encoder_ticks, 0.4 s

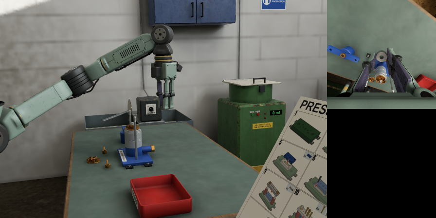R joints -35 113 76 54 78 115 -55, 821 51 172, 0 0 -100, 49 -87 0, 27. Torso joints 551. Base. Camera 582 -1113 370, 19 96 -18, 98 -20 -3
1652,3339,2910,2665,2930,3353,1427,27,551,0,0,2048

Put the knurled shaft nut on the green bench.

1613,3254,2934,2762,2969,3275,1761,0,550,0,0,2048
